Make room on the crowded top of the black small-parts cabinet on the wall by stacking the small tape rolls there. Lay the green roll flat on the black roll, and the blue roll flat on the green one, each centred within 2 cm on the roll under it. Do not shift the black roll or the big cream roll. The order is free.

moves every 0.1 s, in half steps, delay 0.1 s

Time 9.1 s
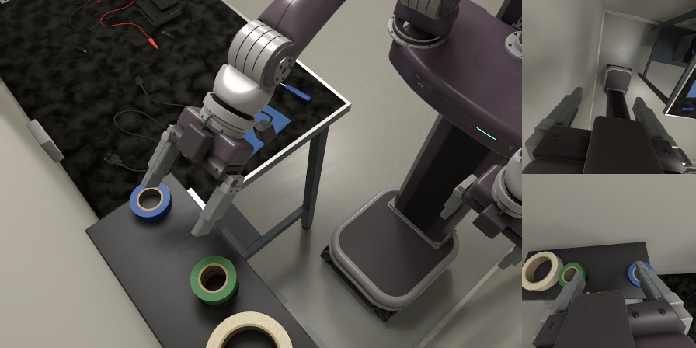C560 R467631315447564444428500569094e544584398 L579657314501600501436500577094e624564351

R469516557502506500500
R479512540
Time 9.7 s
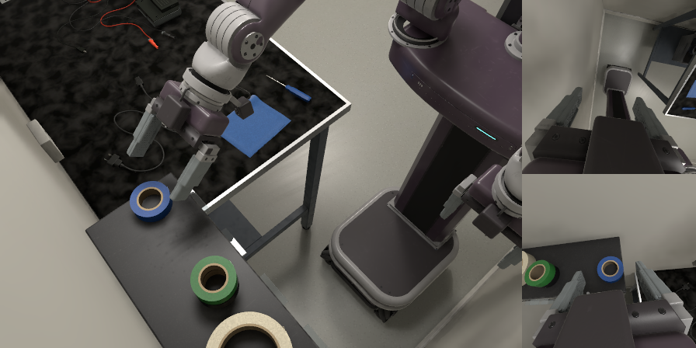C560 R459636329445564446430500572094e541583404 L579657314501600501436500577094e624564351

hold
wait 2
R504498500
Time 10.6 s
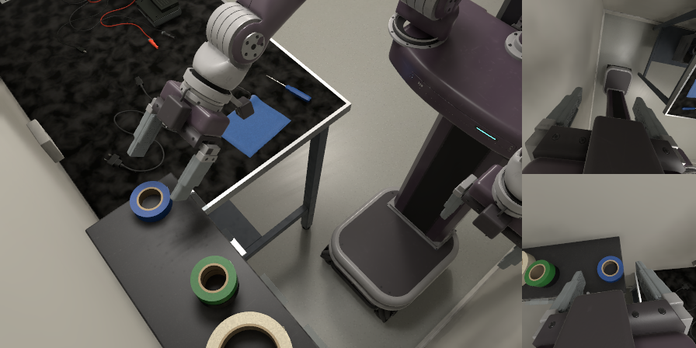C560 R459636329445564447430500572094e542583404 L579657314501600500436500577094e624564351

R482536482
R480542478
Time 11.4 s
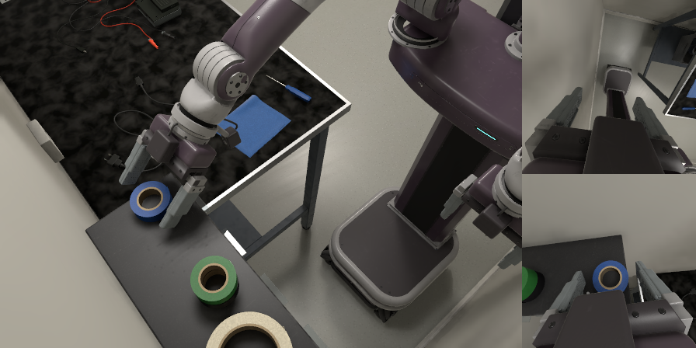C560 R453647323445564447430500572094e535592399 L579657314501600500436500577094e624564351

hold
R502498500500500500460
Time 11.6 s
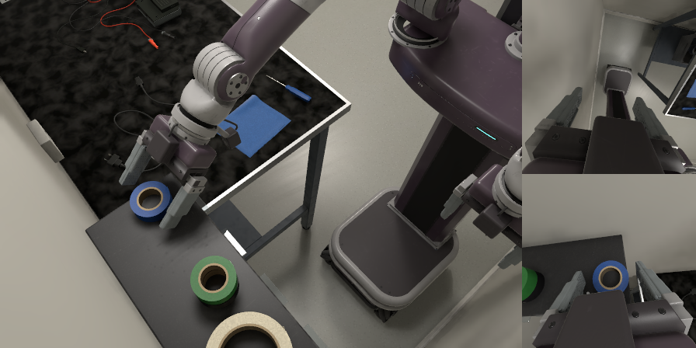C560 R453647323445564447430500572094e535592398 L579657314501600500436500577094e624564351

R502498502500500500460
R502498502500500500460
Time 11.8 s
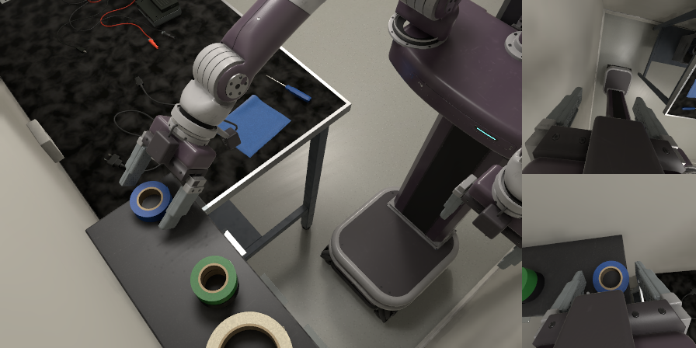C560 R453647323445564447430500572076e535592398 L579657313501600501436500577094e624564351

R502498502500500500460
R502498502500500500490
R502498502500500500490
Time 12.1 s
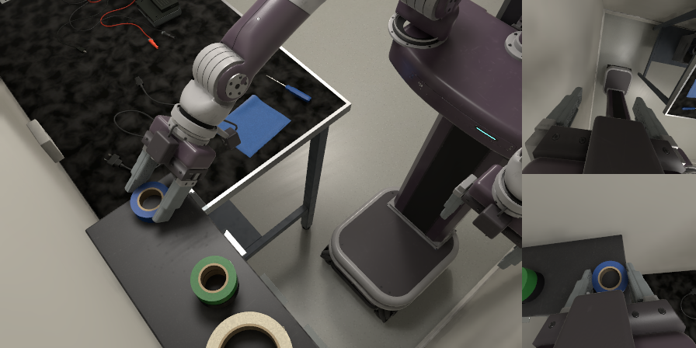C560 R453647323445564447430500572061e535592398 L579657314501600500436500577094e624564351

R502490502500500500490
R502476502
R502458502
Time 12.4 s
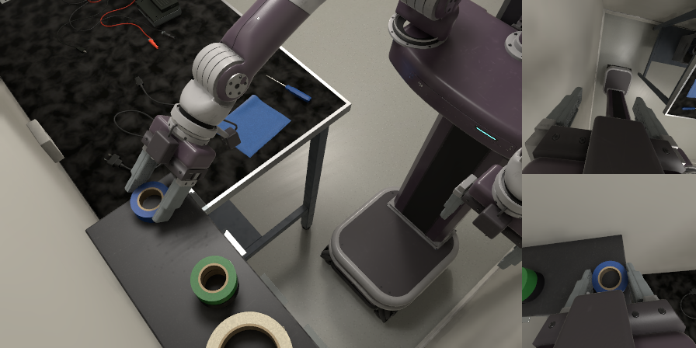C560 R453647323445565447430500572060e535592398 L579657314501600501436500577094e624564351

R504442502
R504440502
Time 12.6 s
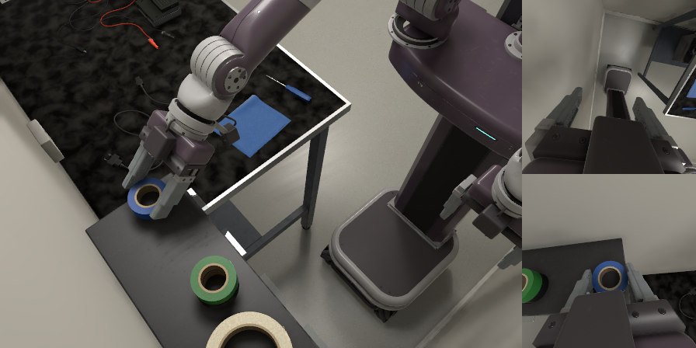C560 R453643323445564447430500572060e536591399 L579657313501600501436500577094e624564351

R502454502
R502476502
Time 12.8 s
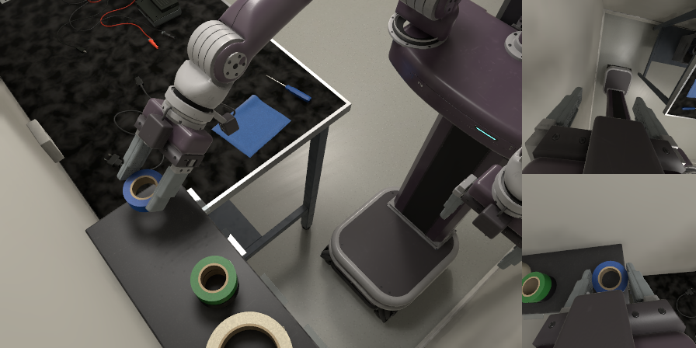C560 R453636323445564447430500572061e536590399 L579657314501600500436500577094e624564351

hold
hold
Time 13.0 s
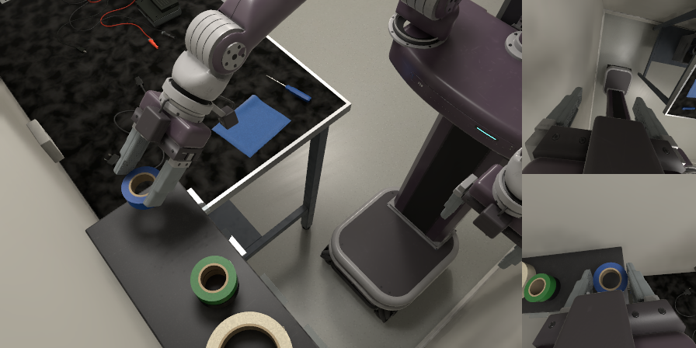C560 R453633323445565447430500572062e537589400 L579657314501600500436500577094e624564351

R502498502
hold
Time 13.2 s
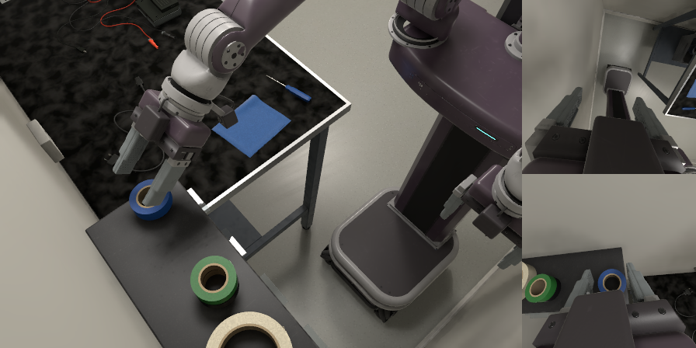C560 R453633323445565447430500572062e537589400 L579657313501600501436500577094e624564351

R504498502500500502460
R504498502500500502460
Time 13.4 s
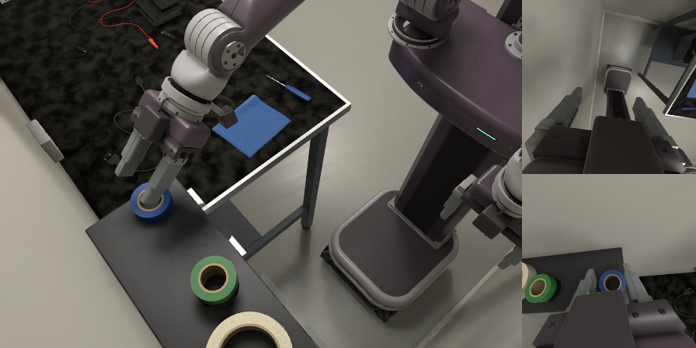C560 R453633323445565447430500572051e537589400 L579657314501600501436500577094e624564351

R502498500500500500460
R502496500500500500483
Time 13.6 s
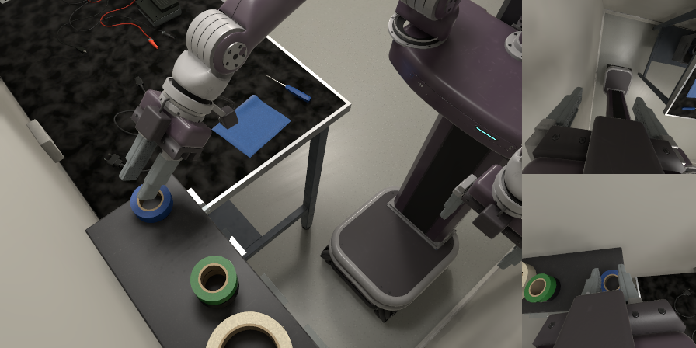C560 R453633323445564447430500572017e537589400 L579657314501600500436500577094e624564351

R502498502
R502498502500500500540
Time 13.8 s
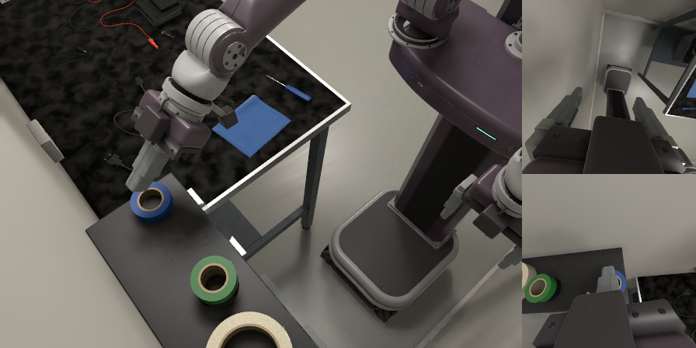C560 R453633323445564447430500572000e537589399 L579657314501600500436500577094e624564351

R502502502500500500540
R502508502500500500540
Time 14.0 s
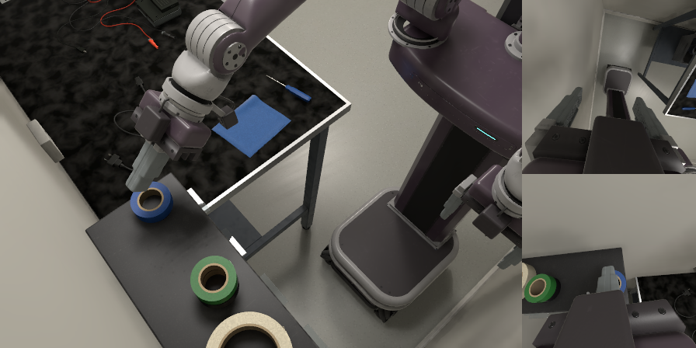C560 R453633323445564447430500572010e537589400 L579657314501600501436500577094e624564351

R502518500500500500540
R502526500500500500540
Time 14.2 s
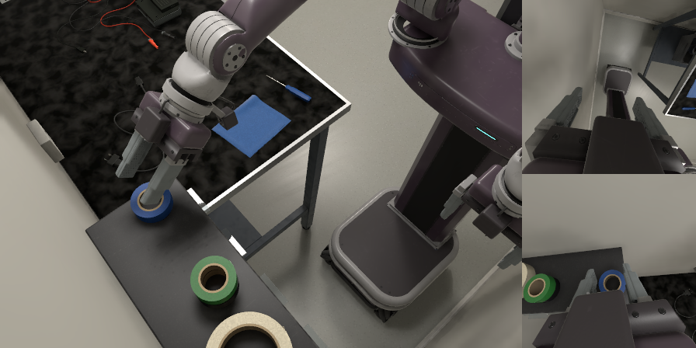C560 R453634323445564447430500572050e537589399 L579657314501600500436500577094e624564351

R502534500500498500515
R502538500
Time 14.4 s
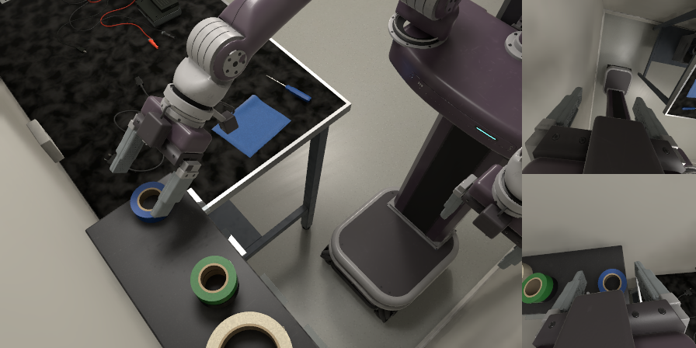C560 R453637322445564447430500572090e536590399 L579657314501600500436500577094e624564351

R502536500
R502528502
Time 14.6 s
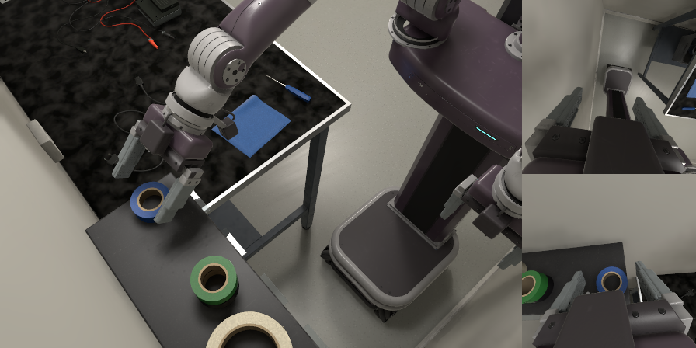C560 R453641322445564446430500571094e536591399 L579657314501600501436500577094e624564351

R504518502
R504512502
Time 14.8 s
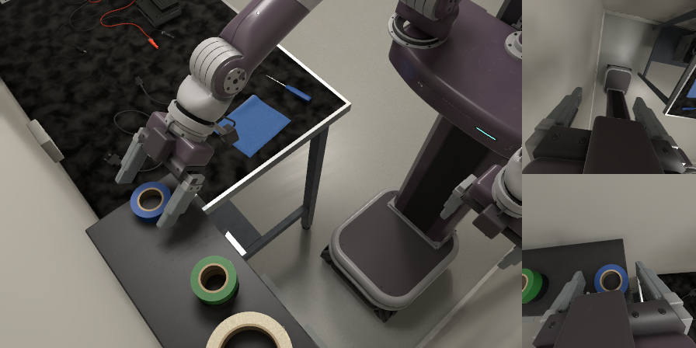C560 R453645322445564446430500571094e535592398 L579657314501600501436500577094e624564351

R502506502
R502502502
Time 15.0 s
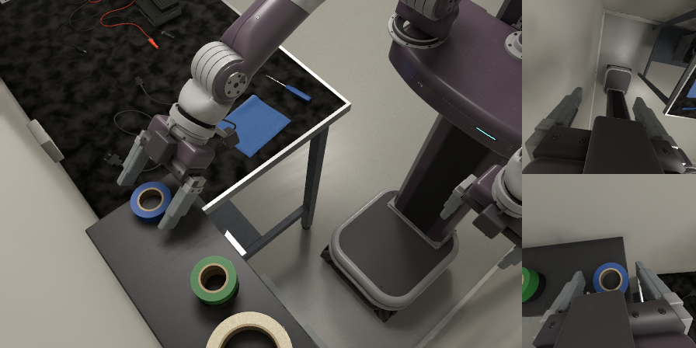C560 R453646322445564446430500571094e535592398 L579657314501600500436500577094e624564351

hold
R502498502498500500460
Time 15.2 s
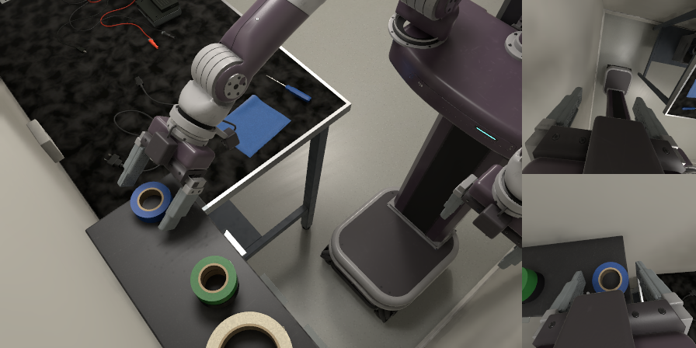C560 R453647322445564446430500571094e535593398 L579657314501600500436500577094e624564351

R502496502498500500460
R502496502500500502460
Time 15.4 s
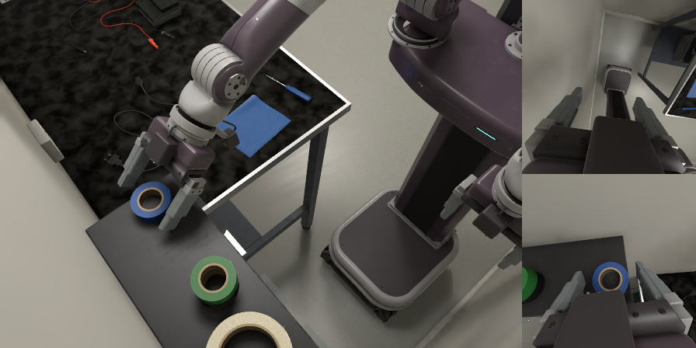C560 R453647322445564446430500571085e535593398 L579657314501600500436500577094e624564351

R502498502500500502460
R504496502500500500490
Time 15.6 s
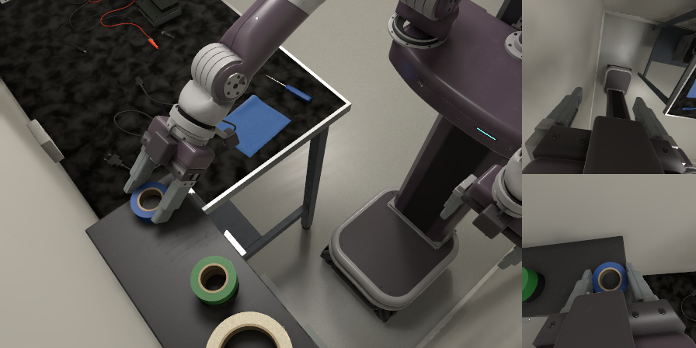C560 R453647322445564446430500571060e535593398 L579657314501600500436500577094e624564351

R504482502500500500490
R502466502500500500490
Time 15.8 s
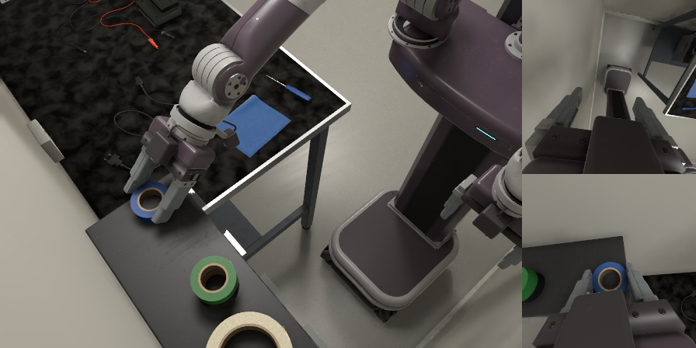C560 R453647322445564446430500571060e535592398 L579657314501600500436500577094e624564351

R502448502
R502438502
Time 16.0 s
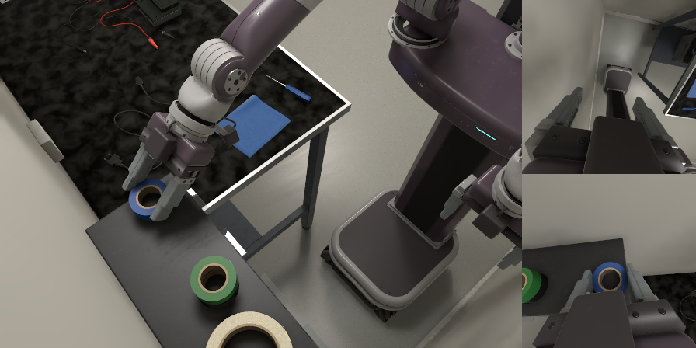C560 R453643322445564446430500571060e535592399 L579657314501600501436500577094e624564351

R502448502
R502468502
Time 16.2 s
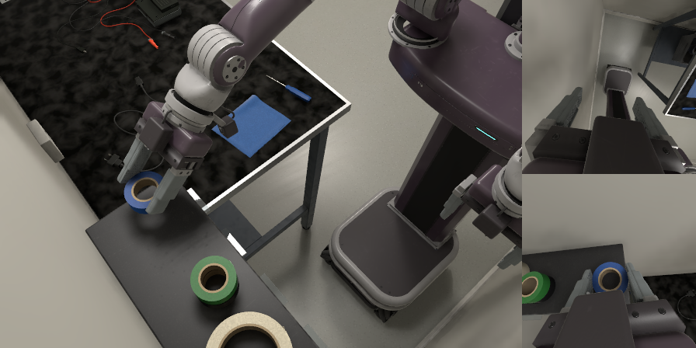C560 R453637322445564446430500571060e536590399 L579657314501600500436500577094e624564351

R502484500
hold
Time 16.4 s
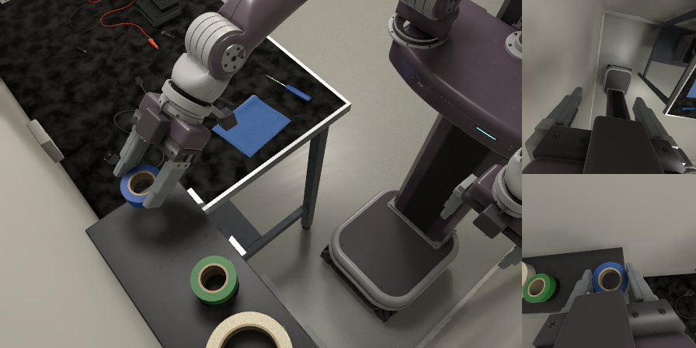C560 R453634322445564446430500571060e536590399 L579657314501600500436500577094e624564351

hold
hold
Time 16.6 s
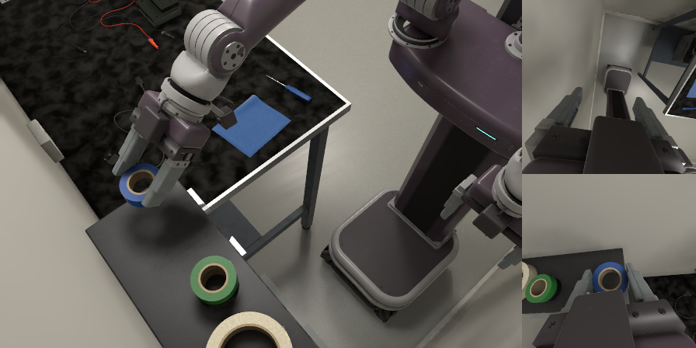C560 R453633322445564446430500571060e536590399 L579657314501600500436500577094e624564351

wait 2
R511496491500498500500
R523496476500496500500
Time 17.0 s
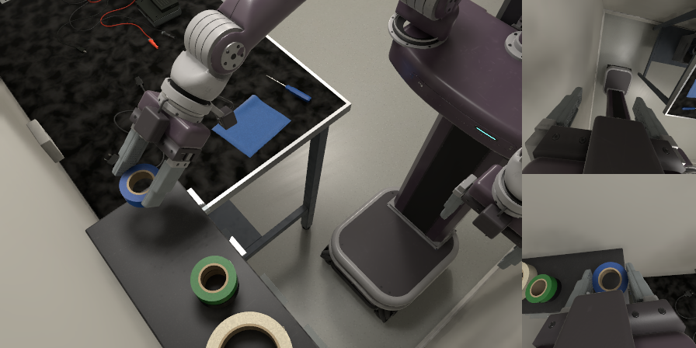C560 R453633322445564446430500571060e536590399 L579657314501600500436500577094e624564351

R539494456500492502500
R555494442500490502500
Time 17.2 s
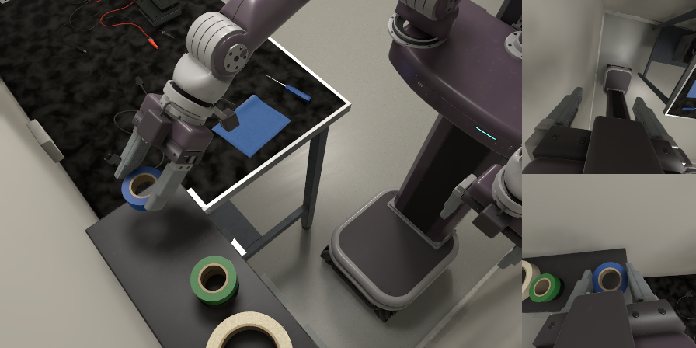C560 R455633320446564445429500570060e537590398 L579657314501600500436500577094e624564351

R566492431500486500500
R571492424500484500500
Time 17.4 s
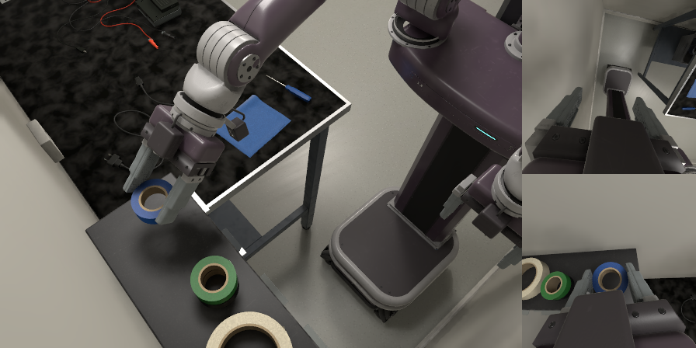C560 R460632314448564443426499568060e539590396 L579657314501600500436500577094e624564351

R569492423500486500500
R567496427500488500500
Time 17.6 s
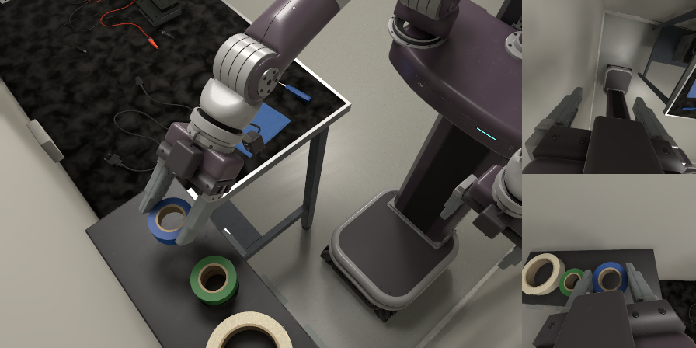C560 R468632305451564441423499563060e541591392 L579657313501600500436500577094e624564351

R555504440498490500500
R543516455
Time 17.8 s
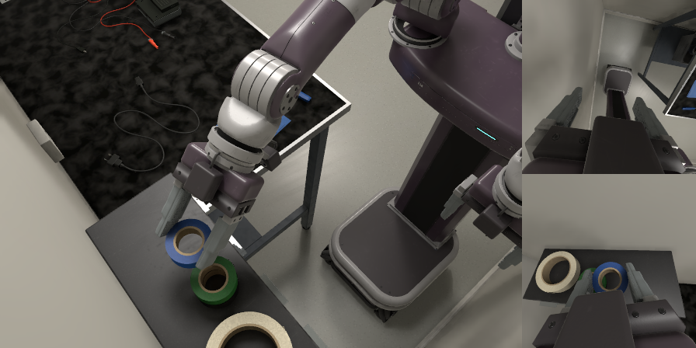C560 R475631297453564439420499560060e543594388 L579657313501600500436500577094e624564351

R525520477
R511520493
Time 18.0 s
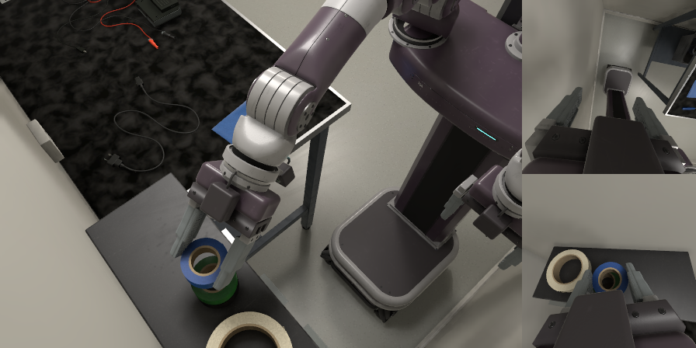C560 R480633292455564438419499558060e545596385 L579657313501600500436500577094e624564351

R504516502
R502510504
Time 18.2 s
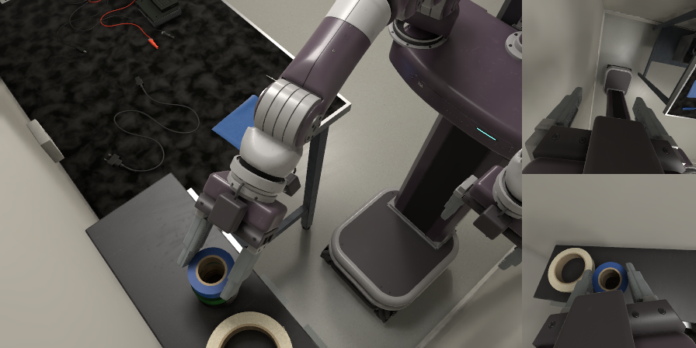C560 R481636290455564438419500558060e545596384 L579657313501600501436500577094e624564351

R502504504
hold
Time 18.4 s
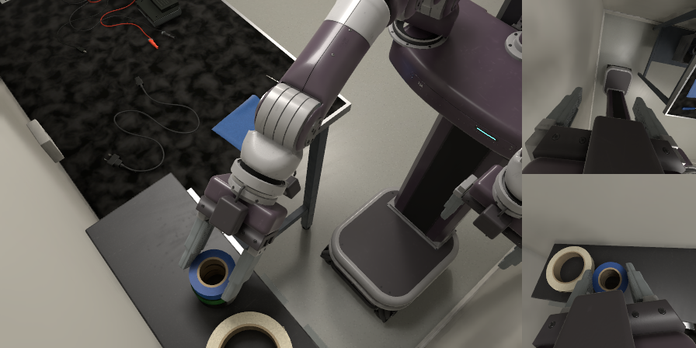C560 R481637290455564437419500558060e545597384 L579657313501600501436500577094e624564351

hold
hold
hold
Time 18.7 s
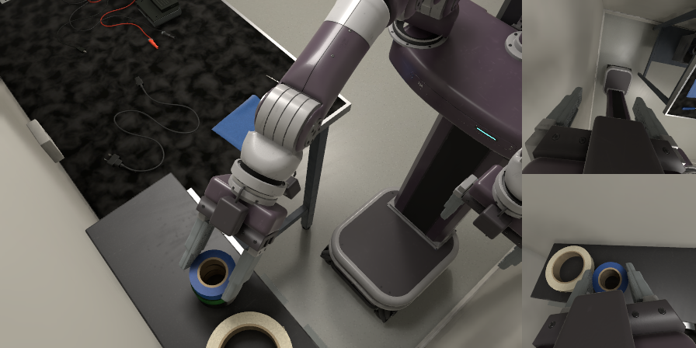C560 R481637290455564437419500558060e545597384 L579657313501600501436500577094e624564351

R500498504
hold
hold
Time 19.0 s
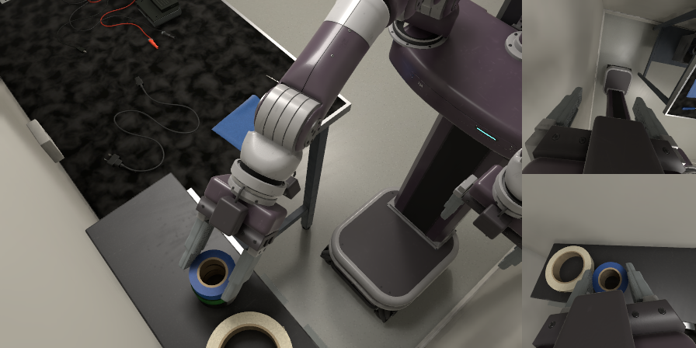C560 R481637290455564437419500558060e545597384 L579657313501600501436500577094e624564351

R502498504
hold
R502498504500500500514
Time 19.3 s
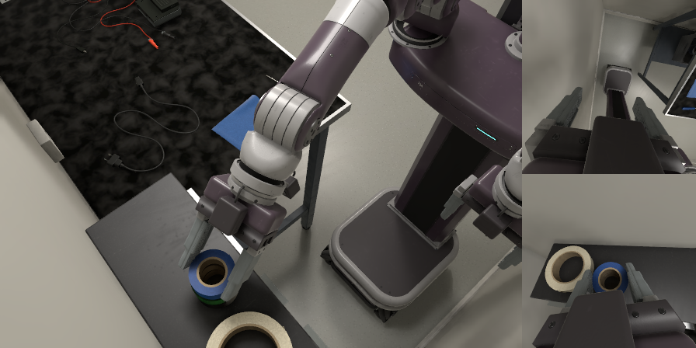C560 R481637291455564437419500558060e545597384 L579657313501600501436500577094e624564351

hold
hold
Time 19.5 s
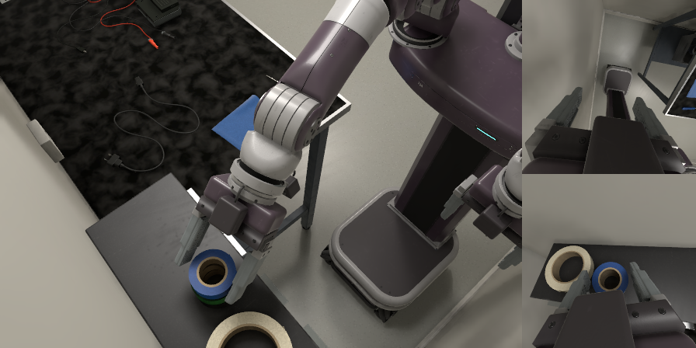C560 R481637291455564437419500558074e545597384 L579657313501600501436500577094e624564351

R502498502
R502496502
R504484504
R507468509500500500520
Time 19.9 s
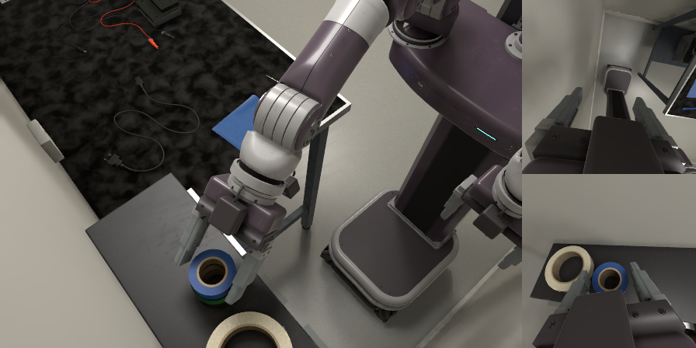C560 R481637291455564437419500558074e545597384 L579657313501600501436500577094e624564351

R520446520
R537436532
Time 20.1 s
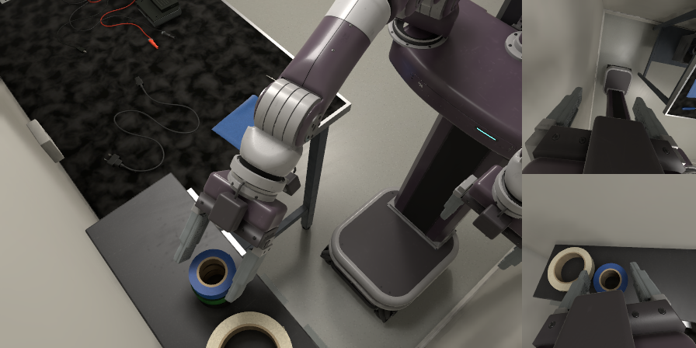C560 R481634291455564437419500558080e545595385 L579657313501600501436500577094e624564351

R559446549
R574464561
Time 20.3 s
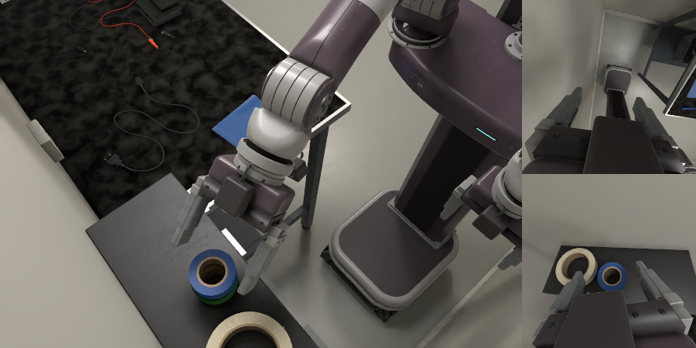C560 R484628294455564437419500558094e548590388 L579657313501600501436500577094e624564351

R572480561
R563488549
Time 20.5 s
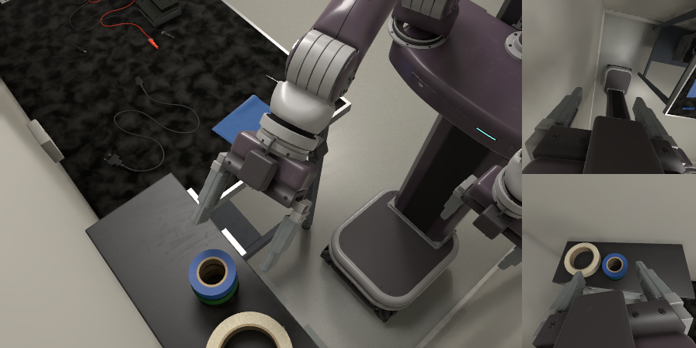C560 R492624300455563437419500558094e554581395 L579657313501600501436500577094e624564351

R542494535
R526498521
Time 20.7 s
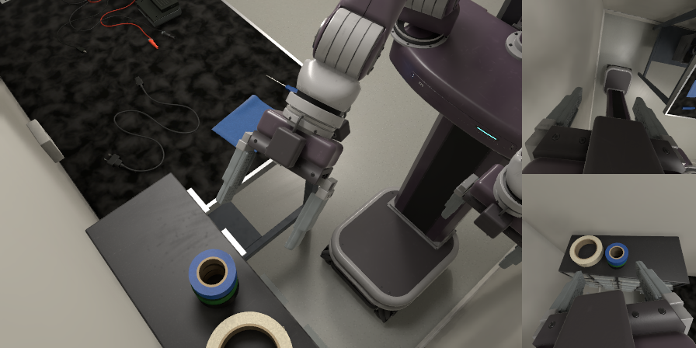C560 R499622305455563437419500558094e559576401 L580657314501600501436500577094e624564351

R513498512
hold
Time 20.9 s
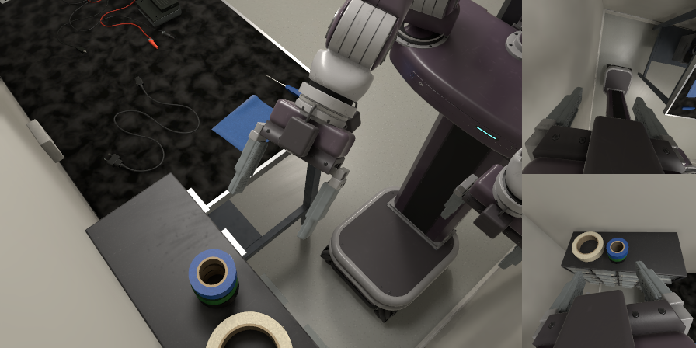C560 R501622308455563437419500558094e561574403 L579657314501600501436500577094e624564351

R504498504
hold
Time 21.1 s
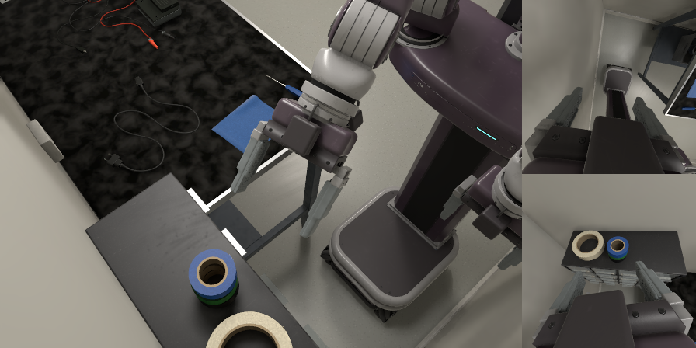C560 R502622308455564437419500558094e562574403 L579657313501600501436500577094e624564351

hold
hold
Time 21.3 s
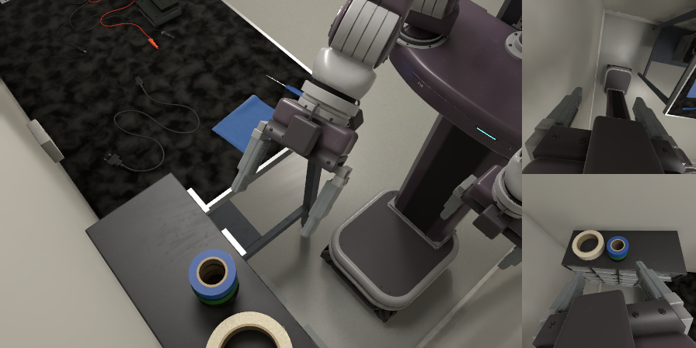C560 R502622308455564437419500558094e562574403 L579657313501600501436500577094e624564351

hold
hold
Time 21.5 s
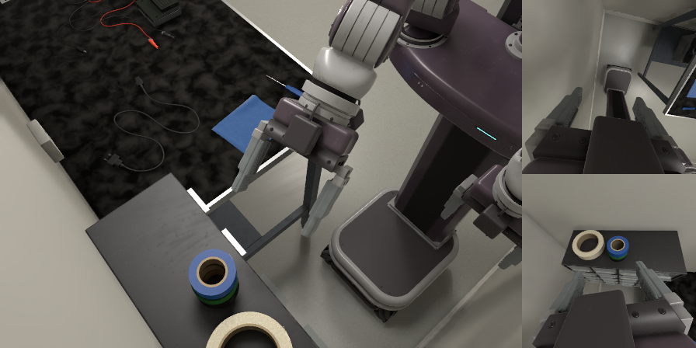C560 R502622308455564438419500558094e562574403 L579657314501600501436500577094e624564351

hold
hold
